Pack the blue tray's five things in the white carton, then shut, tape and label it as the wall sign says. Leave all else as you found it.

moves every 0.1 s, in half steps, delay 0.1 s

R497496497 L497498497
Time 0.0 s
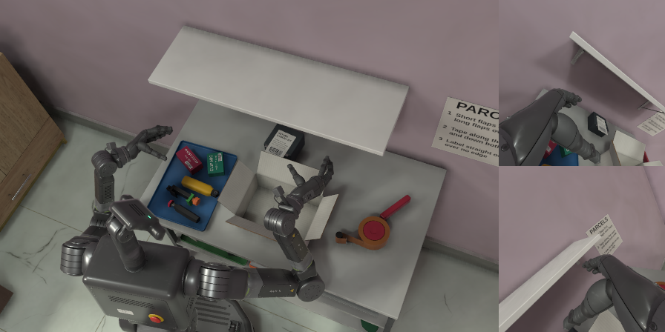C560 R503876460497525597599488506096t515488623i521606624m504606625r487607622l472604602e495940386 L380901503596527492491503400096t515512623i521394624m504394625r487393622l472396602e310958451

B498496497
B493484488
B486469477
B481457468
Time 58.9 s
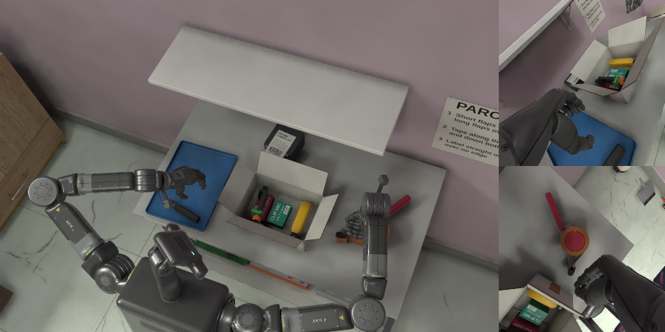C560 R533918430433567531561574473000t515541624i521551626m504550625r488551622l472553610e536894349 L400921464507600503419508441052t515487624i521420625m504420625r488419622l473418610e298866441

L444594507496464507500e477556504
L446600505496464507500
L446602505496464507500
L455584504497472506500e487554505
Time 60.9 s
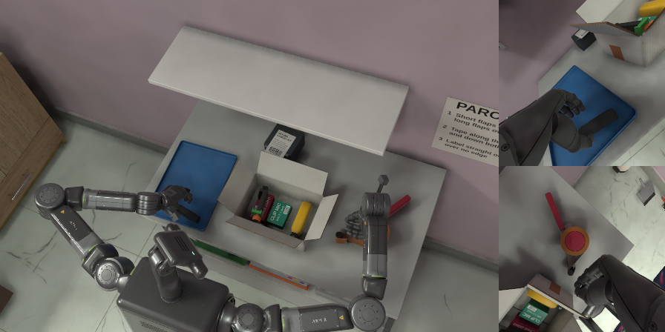C560 R533918430433567531561574472000t515541624i521551626m504550625r488551622l472553610e536894349 L386954466500600500443500418044t515483625i521424625m504424625r488423622l473421609e295885444

L499546499t500495500i500505500m500505500r500505500l500503500
L499530499t500495500i500505500m500505500r500505500l500504500
L499514499t500496500i500505500m500505500r500505500
Lt500495500i500505500m500505500r500505500l500504500
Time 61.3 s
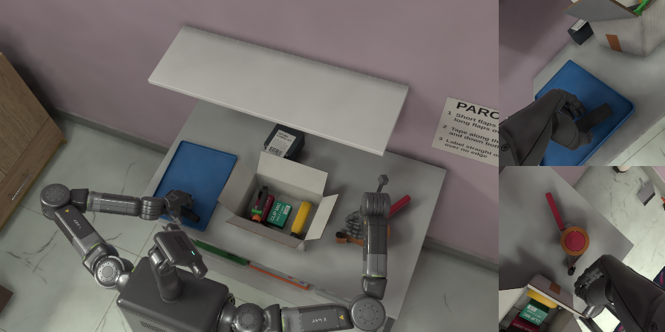C560 R533918430433567531561574473000t515541624i521551626m504550625r488551622l472553610e536894349 L386962466500600500443500418033t515478625i521430625m504430625r488429622l473425609e295889445

L499500499t500495500i500505500m500505500r500505500l500504500
Lt500495500i500505500m500505500r500505500l500504500
Lt500496499i500501500m500501500r500505500l500506500
Lt501490497i499504499m500502499l500507500
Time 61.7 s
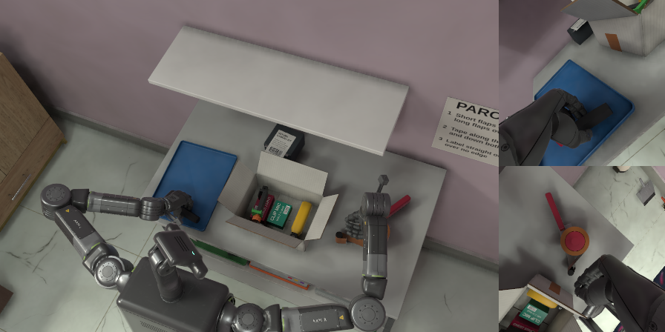C560 R533918430433567531561574473000t515541624i521551626m504550625r488551622l472553610e536894349 L386962466501600500443500418027t515476625i521433626m504433626r488435622l473430610e295889445

Lt501483495i499507498m500503498r500502499
Lt501482495i499508497m500504498r500503499
Lt500487497i500507498l500502500
L499494499t500493499i500504499m500503499r500501500l500502500
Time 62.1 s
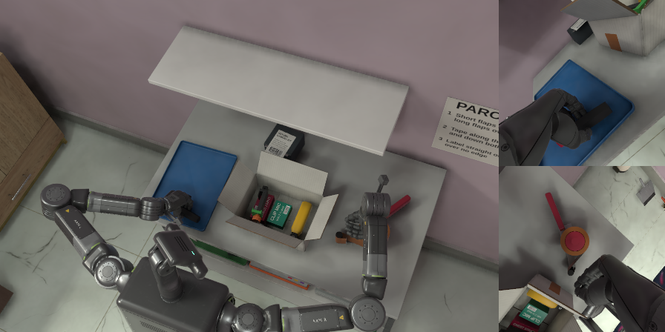C560 R533918430433567531561574473000t515541624i521551626m504550625r488551622l472553610e536894349 L386962466500600500443500418025t516474624i521433625m504433625r488436622l473435610e295889445

L499470499
L499442499
L504418498500508500500i500504499r500501500l500501500
L508408497500516500500t500496499m500501500l500501500
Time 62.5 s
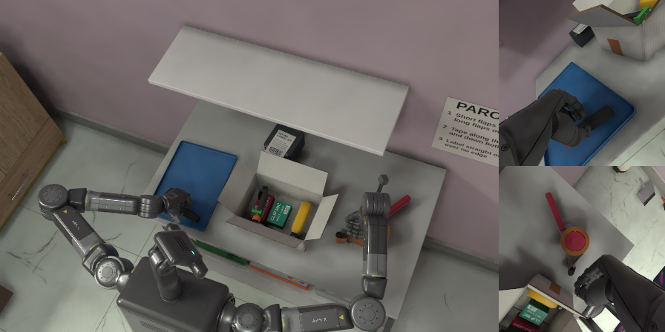C560 R533918430433567531561574473000t515541624i521551626m504550625r488551622l472553610e536894349 L386953466500600500442500418016t516467623i521437624m504436624r488437622l473437610e294886443

Re500498500 L517400497500530500500t500496499i500503500m500502500r500501500l500501500e491460483
L517412497500532500500t499500501i500501501m500503501r500505500l500505500
L513444498t499501502i500501501m500503501r500505500l500506500
Lt499501502i500502501m500503501r500505500l500506500
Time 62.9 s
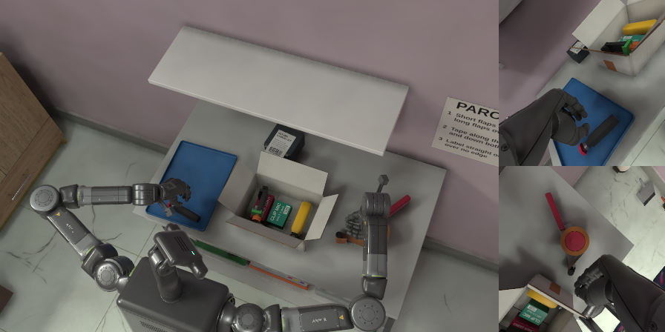C560 R533918430433567531561574473000t515541624i521551626m504550625r488551622l472553610e536894348 L389937465500600500429500430012t515466624i521439625m504439625r488441622l472441610e293880441

Lt500497500i500504500m500505500r500505500l500506500
Lt500495500i500505500m500505500r500505500
Lt500495500i500505500m500505500r500505500
Lt500496500i500505500m500505500r500504500
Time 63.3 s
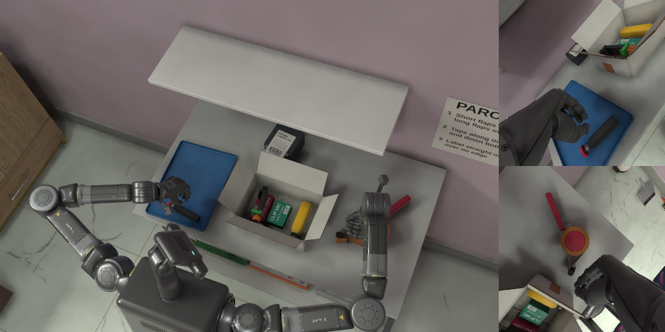C560 R533918430433567531561574473000t515541624i521551626m504550625r488551622l472553610e536894348 L389937465500600500429500430003t515462624i521444625m504444625r488446622l472447610e293880441

Lt500499500i500502500m499500500r500498500l500497500
L490524499500486500500t500508500i500492500m500492500r500493499l501491500
L479558502500466500500t500514500i500485500m500488499r500487500l499484500
L475566501500462500500t500518500i500485500m500485500r500484500l499482500
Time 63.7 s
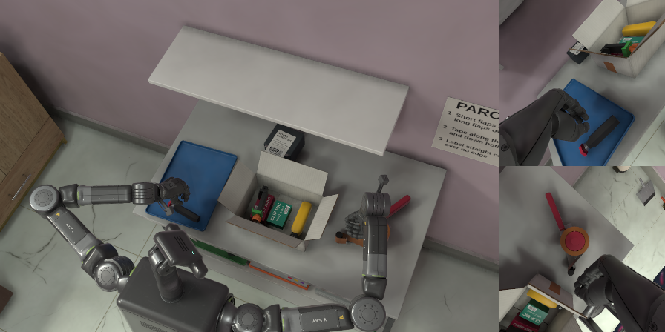C560 R533918430433567531561574473000t515541624i521551626m504550625r488551622l472553610e536894348 L388942466500600500436500423013t515467625i521439625m504439625r488441621l473439610e293882442

L482546502501472499500t500519500i500481500m500484500r500483500l500484500
L492518500t500514500m500485501r500488500l500487500
L496506499501496501500m500490500r500489500l501490499
hold
